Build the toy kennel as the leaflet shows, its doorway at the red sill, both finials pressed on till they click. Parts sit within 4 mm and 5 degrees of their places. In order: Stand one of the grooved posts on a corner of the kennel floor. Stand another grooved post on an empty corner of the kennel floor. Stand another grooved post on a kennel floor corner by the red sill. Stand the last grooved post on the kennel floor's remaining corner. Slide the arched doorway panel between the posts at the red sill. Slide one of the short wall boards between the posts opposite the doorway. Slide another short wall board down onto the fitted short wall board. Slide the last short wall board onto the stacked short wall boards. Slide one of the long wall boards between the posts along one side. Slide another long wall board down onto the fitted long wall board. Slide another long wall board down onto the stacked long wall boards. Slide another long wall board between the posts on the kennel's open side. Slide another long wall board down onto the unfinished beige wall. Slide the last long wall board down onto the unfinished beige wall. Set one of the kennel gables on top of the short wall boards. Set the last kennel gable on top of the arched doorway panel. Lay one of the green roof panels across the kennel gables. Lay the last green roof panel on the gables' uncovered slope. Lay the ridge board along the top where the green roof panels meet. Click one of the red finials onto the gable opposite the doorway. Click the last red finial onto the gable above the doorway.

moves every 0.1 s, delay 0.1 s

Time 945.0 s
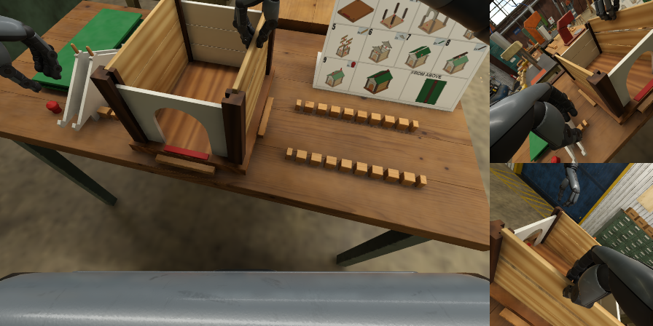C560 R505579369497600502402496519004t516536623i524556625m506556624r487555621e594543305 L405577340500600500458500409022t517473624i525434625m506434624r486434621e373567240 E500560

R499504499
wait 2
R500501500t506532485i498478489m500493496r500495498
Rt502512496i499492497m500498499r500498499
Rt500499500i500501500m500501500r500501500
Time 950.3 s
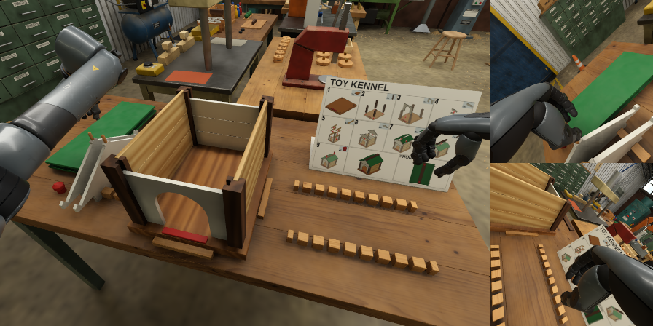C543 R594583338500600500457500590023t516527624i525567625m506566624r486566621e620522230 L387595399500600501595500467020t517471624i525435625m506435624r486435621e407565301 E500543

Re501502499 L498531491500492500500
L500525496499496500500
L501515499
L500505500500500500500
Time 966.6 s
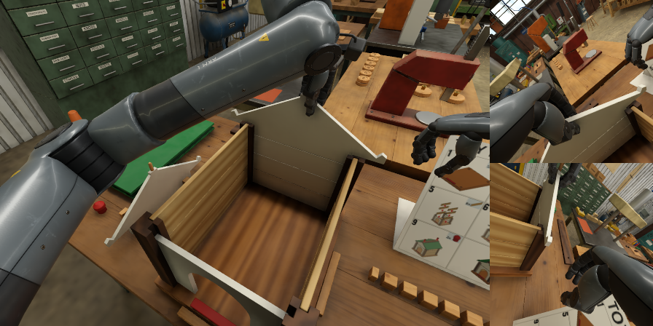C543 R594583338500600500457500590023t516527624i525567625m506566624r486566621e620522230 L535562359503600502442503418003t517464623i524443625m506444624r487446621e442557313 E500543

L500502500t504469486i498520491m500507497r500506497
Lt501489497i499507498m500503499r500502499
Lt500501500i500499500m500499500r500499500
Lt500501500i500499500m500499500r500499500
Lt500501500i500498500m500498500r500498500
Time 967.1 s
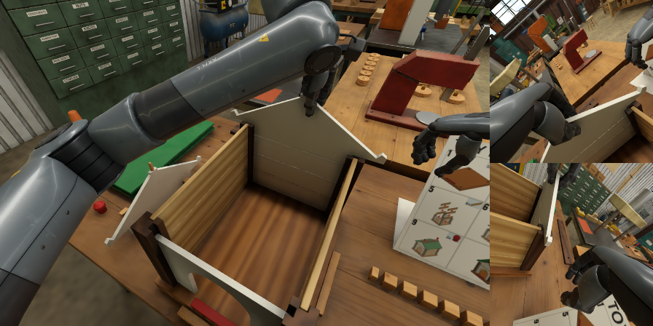C543 R594583338500600500457500590023t516527624i525567625m506566624r486566621e620522230 L535562359503600502442503418007t517466624i524442625m506443625r487445621e442557313 E500543

Lt500501500i500498500m500497500r500497500
Lt500504499i501495499m500494499r499493500
Lt500507499i501492499m500492500r499490500
Lt500505500i501494500
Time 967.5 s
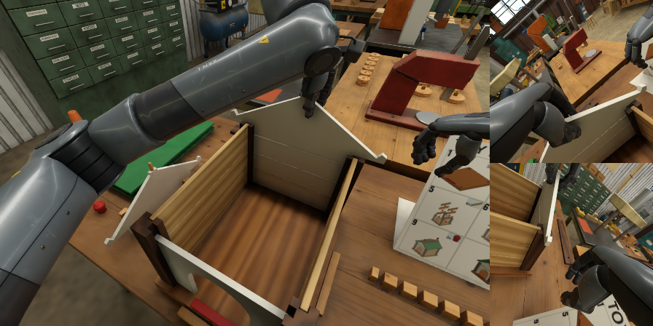C543 R594583338500600500457500590023t516527624i525567625m506566624r486566621e620522230 L535563359503600502442503418016t517470623i525437624m506437624r486438621e442557312 E500543

hold
hold
hold
hold
R500490500 L499488500
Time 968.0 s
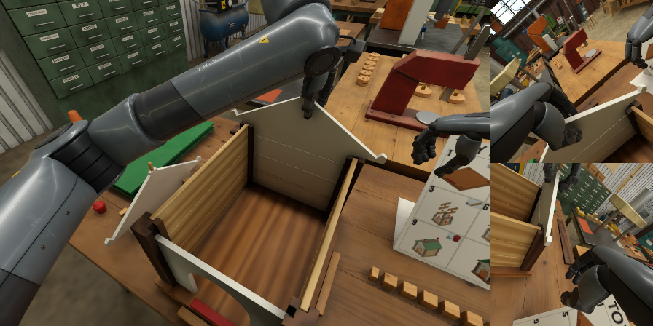C543 R594583338500600500457500590023t516527624i525567625m506566624r486566621e620522230 L535563359503600502442503418023t517473624i525433625m506434625r486434621e442557312 E500543

R500479500 L499476500
R500469500 L499466499
R499466499 L500461499
R499470499 L500465499
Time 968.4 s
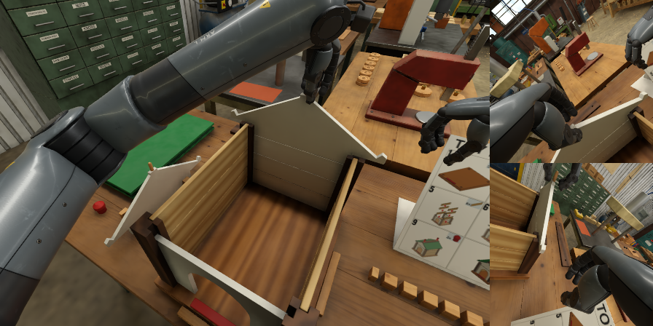C543 R594571338500600500457500590023t516527624i525567625m506566624r486566621e620522229 L534549359503600502442503418023t517473624i525433625m506434625r486434621e445550313 E500543

R500478500 L500474499
R500489501 L500486500
R500496501
hold
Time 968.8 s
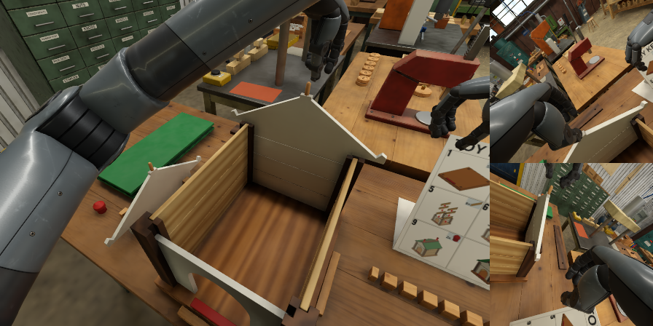C543 R594565339500600500457500591023t516527624i525567625m506566624r486566621e620522229 L535542359502600502442503418023t517473624i525433625m506434625r486434621e447545313 E500543

hold
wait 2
R500498500 L500498500
R500492500e500492501 L500491500e498490500
R499483500e500484501 L500483500e498481500
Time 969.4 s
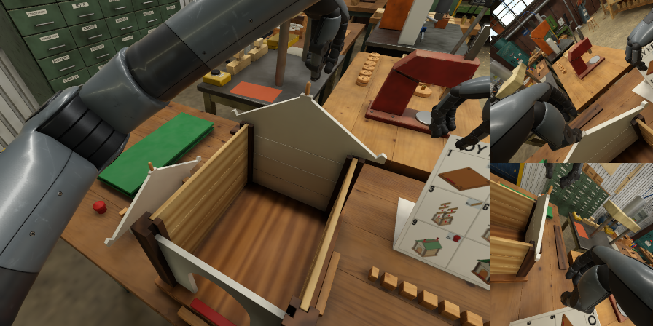C543 R594565339500600500457500590023t516527624i525567625m506566624r486566621e620521229 L535542359502600502442503418023t517473624i525433625m506434625r486434621e447544312 E500543

R499476499e500480501 L499476500e500477500
R499476499e500480501 L499476499e501478500
R500478500e500480501 L500478499e500480500
R500481500e500480501 L500481500e500481500
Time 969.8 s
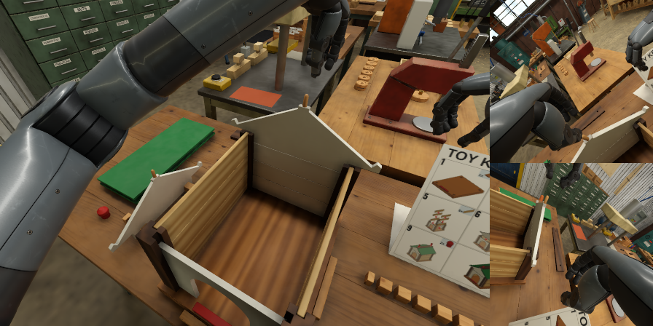C543 R594563339500600500457500590023t516527624i525567625m506566624r486566621e620521230 L534541359502600502442503418023t517473624i525433625m506434625r486434621e447543313 E500543

R500482500e500480500 L500482500e499481500
R500485500e500480500 L500485500e498483500
Re500487500
hold
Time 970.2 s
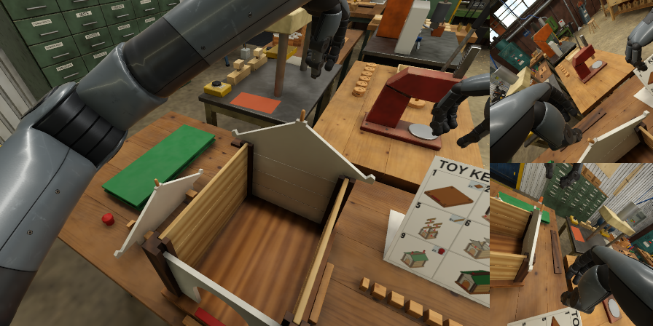C543 R594565339500600500457500590023t516527624i525567625m506566624r486566621e620522229 L534542359503600502442503418023t517473624i525433625m506434625r486434621e447544313 E500543

hold
hold
hold
L489507499500505500500
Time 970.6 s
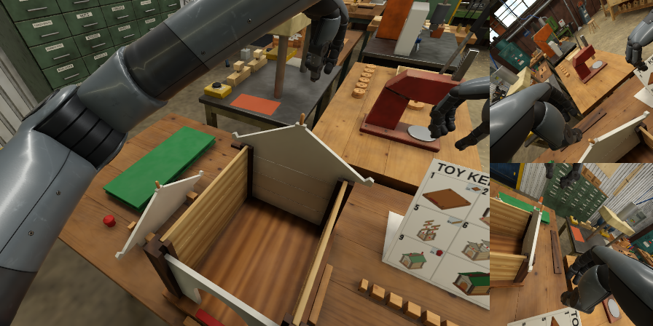C543 R594565339500600500457500590023t516527624i525567625m506566624r486566621e620522229 L534543359502600502442503418023t517473624i525433625m506434625r486434621e447545312 E500543

L477516498500510500500
L466524499500514500500
L459529500500517500500
L455532500499519500500
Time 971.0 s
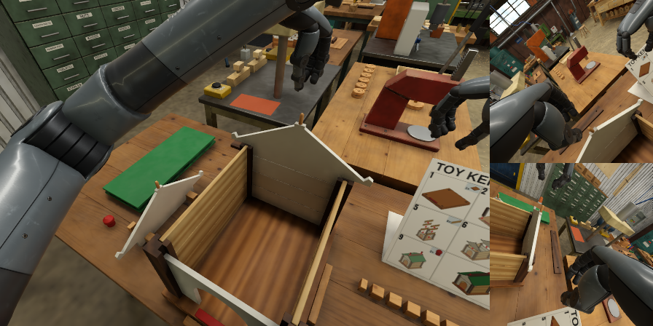C543 R594565339500600500457500590023t516527624i525567625m506566624r486566621e620522229 L524550358503600502430503429023t517473624i525433625m506434625r486434621e433555312 E500543

L456532499499520501500
L457531498500519501500
L457532498500519501500
L456532498499519501500
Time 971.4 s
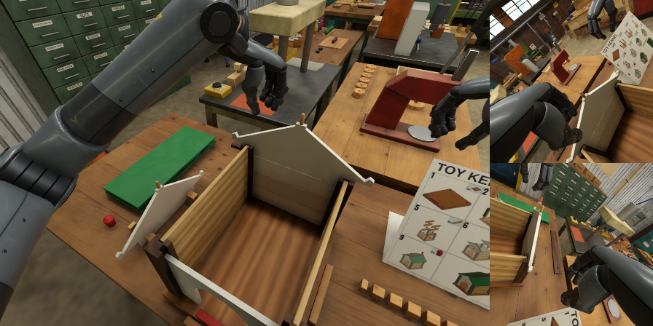C543 R594565339500600500457500590023t516527624i525567625m506566624r486566621e620522229 L505564358502600502413503451023t517473624i525433625m506434625r486434621e417568305 E500543

L455532499499520501500
L456532499500520501500
L456533499500519501500
L456532499500519501500
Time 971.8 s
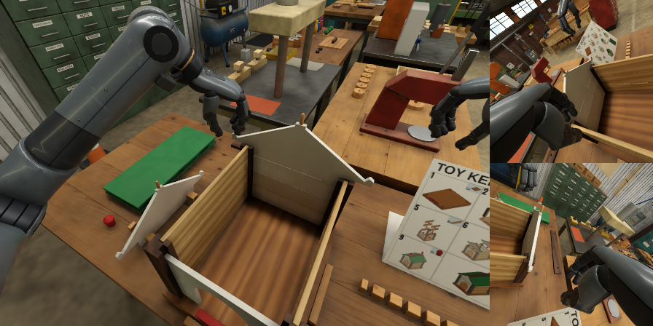C543 R594565339500600500457500590023t516527624i525567625m506566624r486566621e620522229 L486578357502600501402502479023t517473624i525433625m506434625r486434621e407576297 E500543

L457532499499519501500
L456532499499519501500
L456532499500520501500
L456532499500520501500
